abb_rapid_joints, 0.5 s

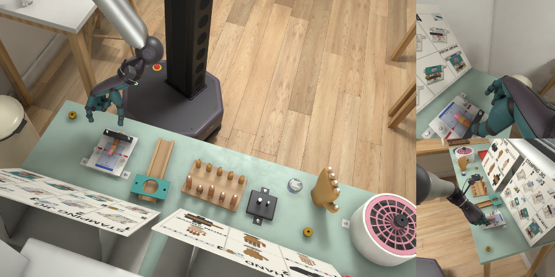R joints -2 78 50 101 53 -80 3, 545 254 85, 46 30 -83, 58 -82 2, 47, tips 15 1 125, 15 84 126, 6 43 74, -10 40 66, -22 39 60. Torso joints 746. Base. Camera 848 812 942, -45 -30 -84, -64 76 7
MoveAbsJ [-2.0,77.5,50.2,101.3,52.6,-79.5,3.0], vmax, fine, tool0;
g_MoveTo 47.1;
Set_thumb [15.2,1.4,124.8];
Set_index [15.3,83.5,125.6];
Set_middle [6.0,43.5,74.1];
Set_ring [-9.7,40.4,65.9];
Set_little [-21.7,38.7,59.6];
Set_torso [746.5];
Set_base [0.0,0.0,0.0];

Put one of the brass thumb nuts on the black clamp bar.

MoveAbsJ [8.2,69.4,46.7,107.1,49.8,-59.8,-19.2], vmax, fine, tool0;
g_MoveTo 37.1;
Set_thumb [15.2,10.2,125.0];
Set_index [15.3,76.3,125.6];
Set_middle [6.0,43.5,75.1];
Set_ring [-10.7,40.4,65.9];
Set_little [-20.7,38.7,59.6];
